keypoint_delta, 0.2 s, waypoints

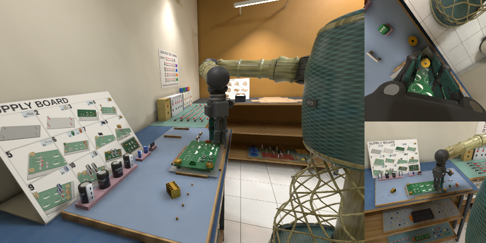R 131 234 652, 0 100 0, 29 0 -96, 27. Base. Camera 300, -1 24 97, 100 5 0

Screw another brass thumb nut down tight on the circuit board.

R500500499483500491518500511 B500500500
